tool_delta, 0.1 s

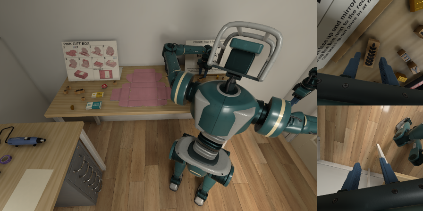R 768 653 633, 0 100 1, -85 0 -52, 42. L 347 750 1053, 0 100 0, 55 0 -84, 42. Base. Camera 801, -1 72 69, 100 1 0

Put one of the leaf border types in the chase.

R500500500 L500501505501499500497
